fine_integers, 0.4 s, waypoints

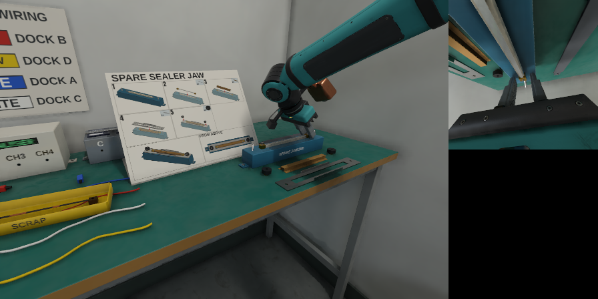R 622 -171 63, -7 -65 -75, 99 -11 0, 28. Camera 230 461 278, 76 -54 -37, -58 -81 -1
62215,-17125,6264,19134,17172,-7219,2821

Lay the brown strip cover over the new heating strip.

60394,-11825,8187,19210,17212,-7070,2821
